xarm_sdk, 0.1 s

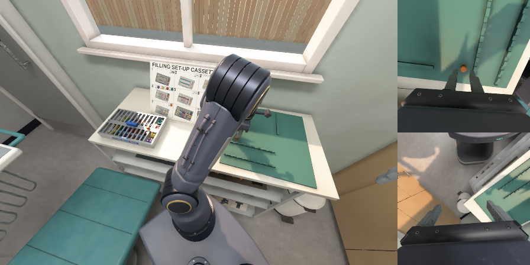R 413 -168 309, 0 0 -100, 0 100 0, 110. L 452 279 62, 0 0 -100, -79 -61 0, 28. Base. Head 52 52. Camera 19 59 622, 38 49 -78, 78 -62 0
right.set_servo_cartesian([412.7, -167.5, 309.3, 180.0, -0.1, 180.0])
right.set_gripper_position(850)
left.set_servo_cartesian([452.2, 278.7, 61.8, 180.0, 0.0, -52.5])
left.set_gripper_position(216)
base.move(0.0, 0.0, 0.0)
head.move(51.5, 51.6)

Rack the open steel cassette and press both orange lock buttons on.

right.set_servo_cartesian([412.8, -167.5, 309.2, 180.1, -0.1, 180.0])
left.set_servo_cartesian([452.1, 279.0, 62.1, 180.1, 0.0, -52.5])
base.move(0.0, -0.1, 0.0)
